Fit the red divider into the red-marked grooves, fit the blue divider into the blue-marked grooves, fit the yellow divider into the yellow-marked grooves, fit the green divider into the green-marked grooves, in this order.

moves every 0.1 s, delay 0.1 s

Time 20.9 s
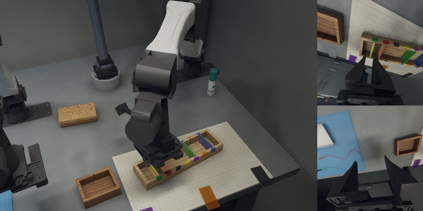C542 R426639346500600502592499538075 L494653367506598480581507559020

L506528503508502500500
L505529503508501499500
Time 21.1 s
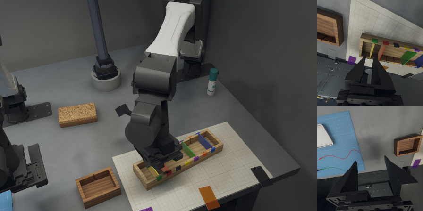C542 R426639346500600502592499538075 L494654368506598481581506558020

L504525503
L502517502504500499500
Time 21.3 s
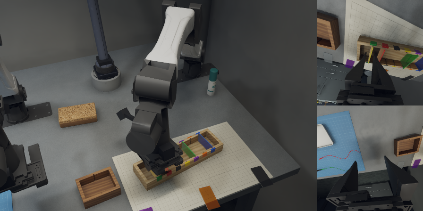C542 R426639346500600502592499538075 L495658368506599485581504558020

hold
L502508501
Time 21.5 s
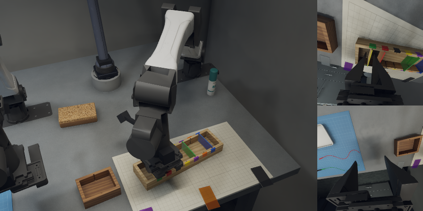C542 R426639346500600502592499538075 L495660368507599486581503558020

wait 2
L502508501502500500480
hold
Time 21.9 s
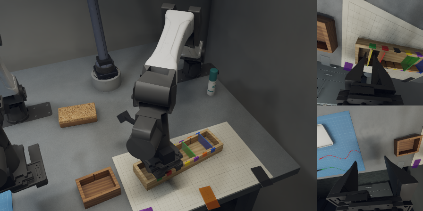C542 R426639346500600502592499538075 L495660368507599486581503558020

hold
hold
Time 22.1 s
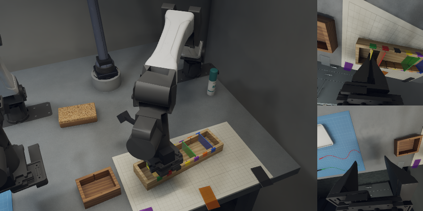C542 R426639346500600502592499538075 L495660368507599486581503558002

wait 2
L501494502500500500500
L500481502498500500500
L500472502497500501500
L500466502495500501500
L500459501493500502500
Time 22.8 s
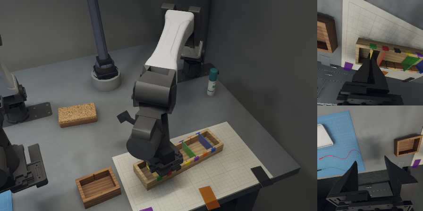C542 R426639346500600502592499538075 L495659368507599486581503558001

L502453499491500502500
L508456499489500501500
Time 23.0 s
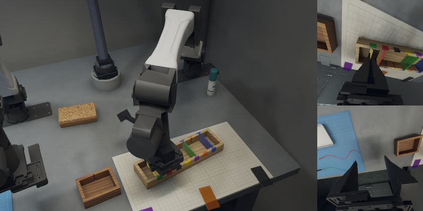C542 R426639346500600502592499538075 L495658369507599486581503558001

L517464501489500500500
L530476511490501499500
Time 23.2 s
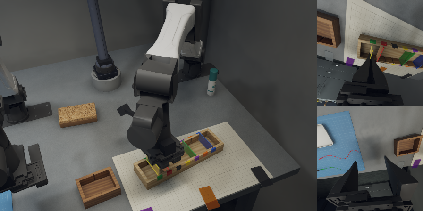C542 R426639346500600502592499538075 L495652369506598482581506558001

L543487519492500497500
L551493521492500496500
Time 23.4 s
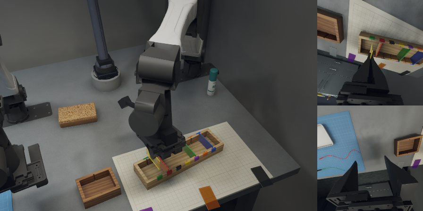C542 R426639346500600502592499538075 L497649370505598479581508558001

L551495518
L540495511
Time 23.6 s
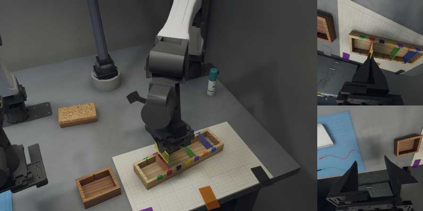C542 R426639346500600502592499538075 L503649375507598479581507558001

L527498505
L516508500496503498500
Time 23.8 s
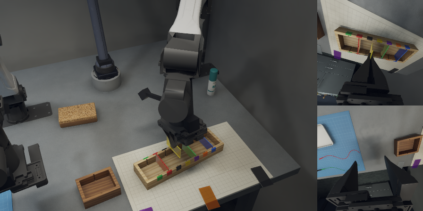C542 R426639346500600502592499538075 L510649379508597478580507559001

L510517499500502498500
L505517499502501499500
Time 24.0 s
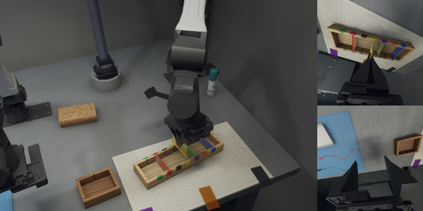C542 R426639346500600502592499538075 L513650380508597477581507559001

L502513499
L502513500503500500500
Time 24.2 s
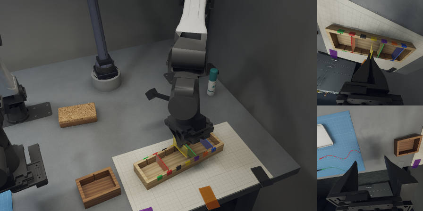C542 R426639346500600502592499538075 L513651380508597476581507558001

hold
hold
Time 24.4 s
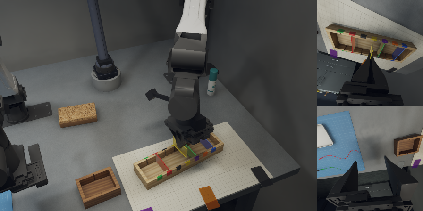C542 R426639346500600502592499538075 L513651380508597476581507558001

hold
L503508500502500498500
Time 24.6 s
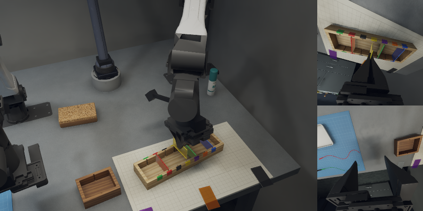C542 R426639346500600502592499538075 L513652380508597477581507558001

L504508500502499497500
L504509500
L504511501503499497500
L504514502504499497500
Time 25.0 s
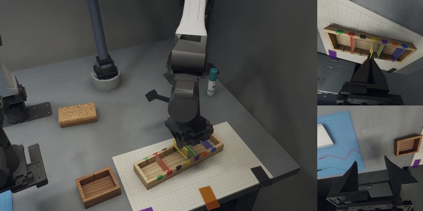C542 R426639346500600502592499538075 L513652380509597477581506558001

L504516504506500497500
L503517507507500498500
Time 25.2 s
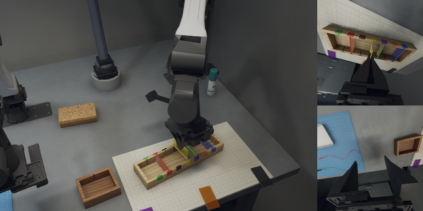C542 R426639346500600502592499538075 L513653380509597477581506558001

L502515509508500499500
L503513507508500500500
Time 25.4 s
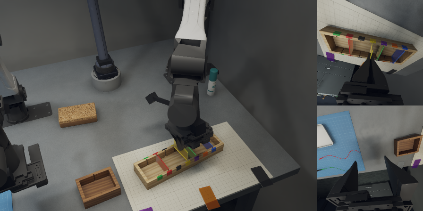C542 R426639346500600502592499538075 L513654380510597479581504558001

L504512504507501502500
L503515502508501503500
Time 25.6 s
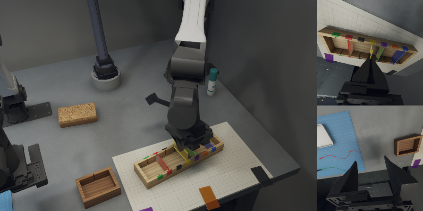C542 R426639346500600502592499538075 L513655381510598481581503558001

L501518500508501504500
L501520501508501504500
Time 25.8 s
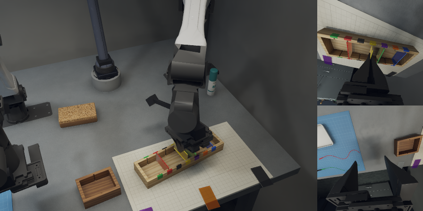C542 R426639346500600502592499538075 L513657381509598483581503558001

L501521502508501503500
L501517502506500502500
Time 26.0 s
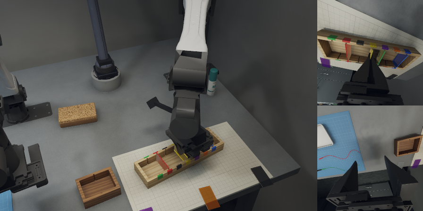C542 R426639346500600503592499538075 L513660381508599486581502558001

L501512501504500501500
L501512501503500501500
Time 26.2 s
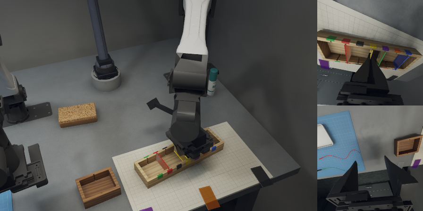C542 R426639346500600502592499538075 L513660381507599487581502558001

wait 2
L500500499500500501519
L500489498496500500500
L499482496494500500500
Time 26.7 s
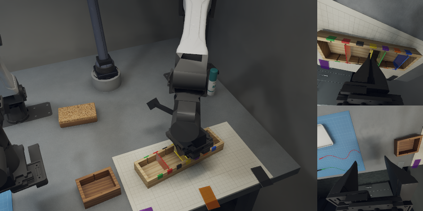C542 R426639346500600503592499538075 L513660381507599487581502558006

L499475495492500501500
L499469494491500501500
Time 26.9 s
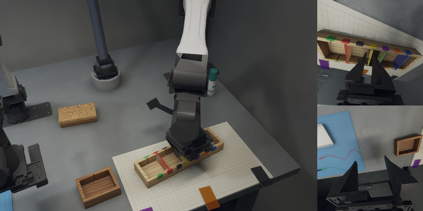C542 R426639346500600503592499538075 L513660381507599487581502558020

L500465494489500501500
L504468496490500501500
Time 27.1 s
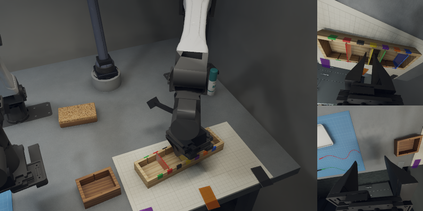C542 R426639346500600503592499538075 L513658380507599485581503558020

L510475500491501501500
L515484506493501501500
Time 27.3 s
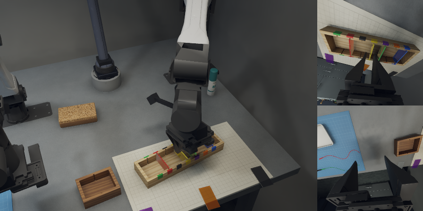C542 R426639346500600503592499538075 L513654380507598481581506558020

L520492511
L519497511
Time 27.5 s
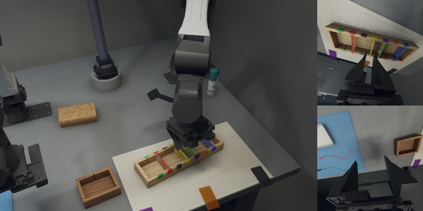C542 R426639346500600503592499538075 L514651380506597478581508558020

L514500508497502501500
L508509504500502501500
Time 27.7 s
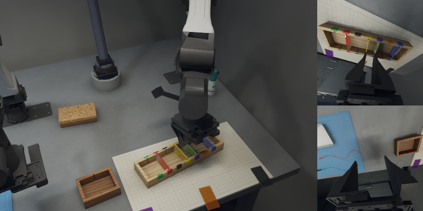C542 R426639346500600503592499538075 L517651382507597478581507558020

L505516502502502501500
L503515501503501501500
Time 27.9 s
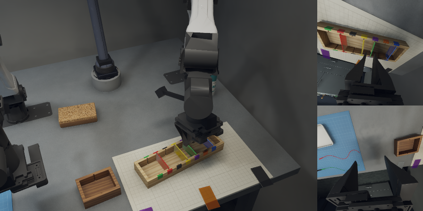C542 R426639346500600503592499538075 L519652383507597478581507558020

L503513501503500500500
hold
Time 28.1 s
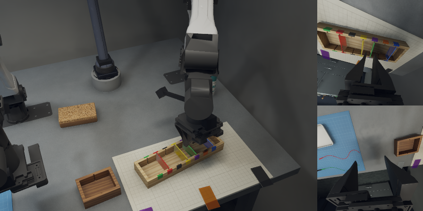C542 R426639346500600503592499538075 L519653383507597478581507558020

hold
hold
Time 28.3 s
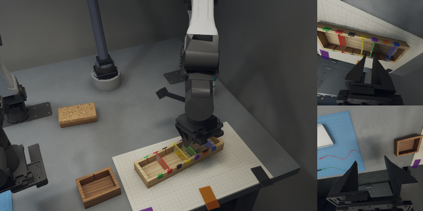C542 R426639346500600503592499538075 L519654383507598479581507558020

hold
L501512502504500500500
L501516502505500500500
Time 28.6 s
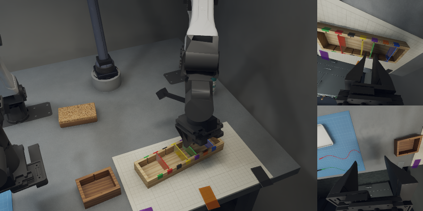C542 R426639346500600503592499538075 L519654383507598479581507558020

L500521504506500499500
L500523505507500499500
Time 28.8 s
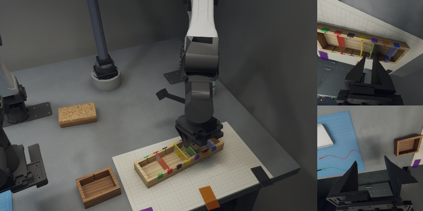C542 R426639346500600503592499538075 L519655384507598480581506558020

L500521505507500499500
L500518504
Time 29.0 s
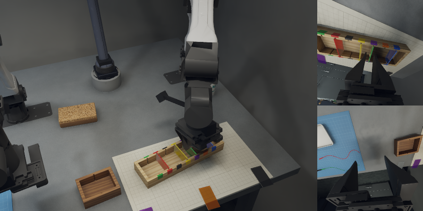C542 R426639346500600503592499538075 L519657384507598483581504558020

hold
hold
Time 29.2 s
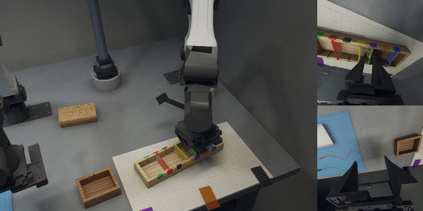C542 R426639346500600503592499538075 L519659385508599485582503558020

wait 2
L501507502503500500480
hold
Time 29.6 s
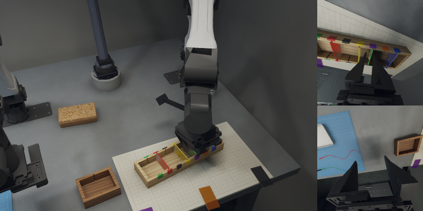C542 R426639346500600503592499538075 L519660385508599485582502558020

hold
hold
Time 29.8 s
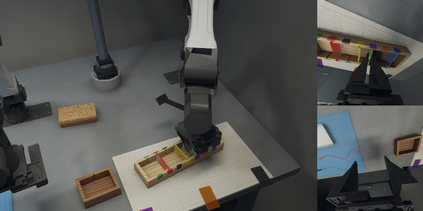C542 R426639346500600503592499538075 L519660385508599485582502558002

hold
hold
L499495502500500500500
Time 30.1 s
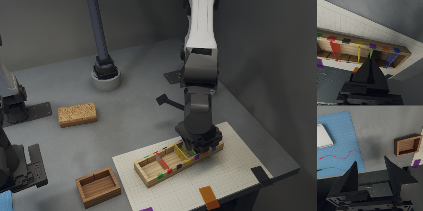C542 R426639346500600503592499538075 L519659385507599485582502558001

L499483502498500500500
L499475502496500500500
L499469502494500500500
L499462501492500501500
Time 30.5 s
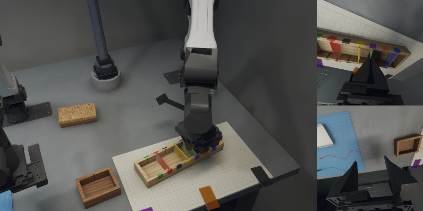C542 R426639346500600503592499538075 L519659385507599485582503558001

L498461498490500500500
L491470492492499500500
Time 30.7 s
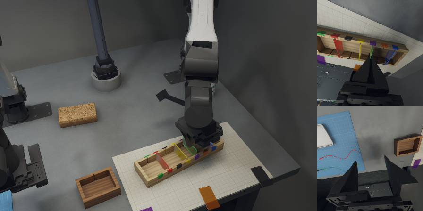C542 R426639346500600503592499538075 L519655385507598482582505558001

L482482485495498499500
L464491475
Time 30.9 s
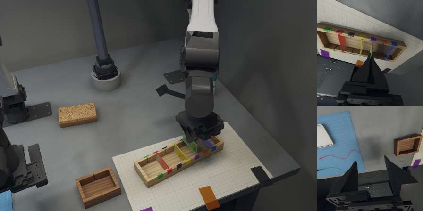C542 R426639346500600503592499538075 L518651385507597479582507557001

L447495465
L440502463
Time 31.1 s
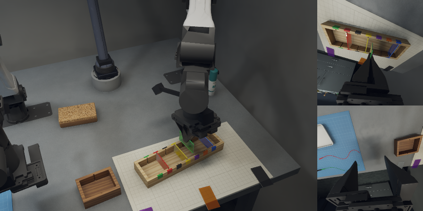C542 R426639346500600503592499538075 L514648381507597475582509557001

L443507470502497498500
L457509481
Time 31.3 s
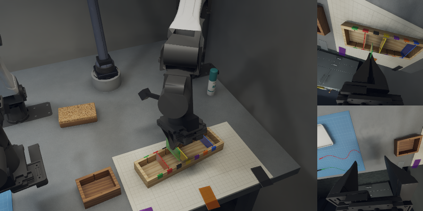C542 R426639346500600503592499538075 L505648374506596473582511556001

L473509490505495497500
L487509496
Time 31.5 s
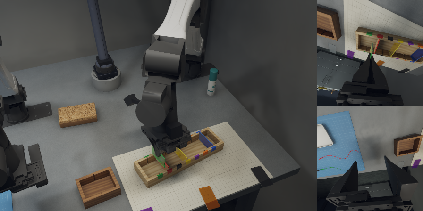C542 R426639346500600503592499538075 L497648370506596473582511556001

L494511501505496497500
L499513503505498497500
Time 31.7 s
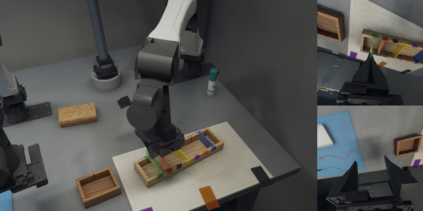C542 R426639346500600503592499538075 L495649369506596474581510557001

L500513504504499498500
L500511502
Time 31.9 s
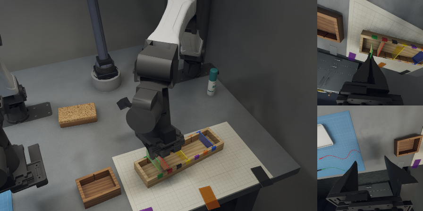C542 R426639346500600503592499538075 L495650370507597476581508558001

L500510501502500499500
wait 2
L499511502503502500500
L498513503504503500500
L498515503
L498517504505503500500
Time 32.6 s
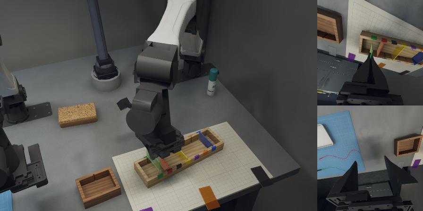C542 R426639346500600503592499538075 L495650370507597477581508558001

L499519505506503500500
L500519507507503499500
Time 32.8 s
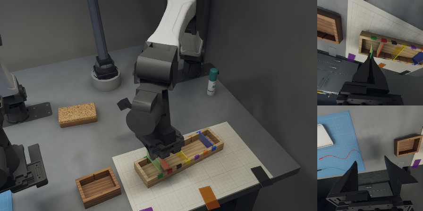C542 R426639346500600503592499538075 L495651370507597477581508557001

L501520509508502499500
L502519510508500498500
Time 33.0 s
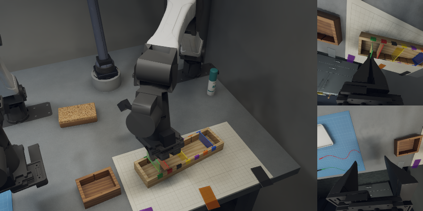C542 R426639346500600503592499538075 L495652370507597478582507557001

L503517508508499499500
L504517506508499500500
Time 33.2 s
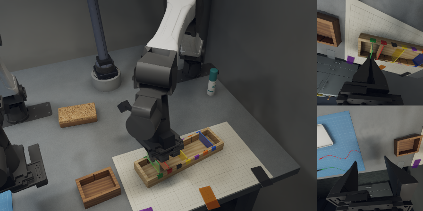C542 R426639346500600503592499538075 L495653370507598479582506557001

L503520503507499501500
L502521501507499502500
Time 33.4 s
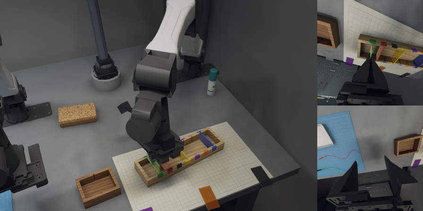C542 R426639346500600503592499538075 L496655371508598481582504557001

L502522501507499501500
L503523501507499501500
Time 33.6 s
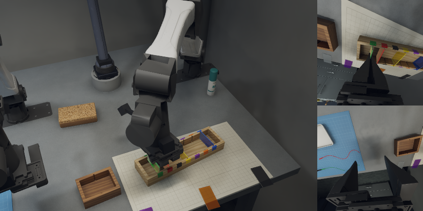C542 R426639346500600503592499538075 L496657371508598484582503558001

L501519501505499500500
L500514501503500500500
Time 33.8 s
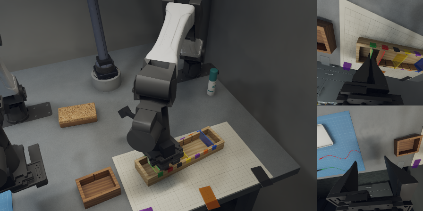C542 R426639346500600503592499538075 L496659371507599486581502558001

hold
hold
L500499499500500500525
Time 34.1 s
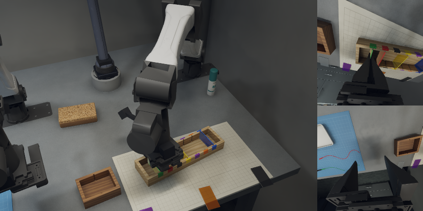C542 R426639346500600503592499538075 L496659371507599486581502558001

L500487497497500501500
L499480496495500501500
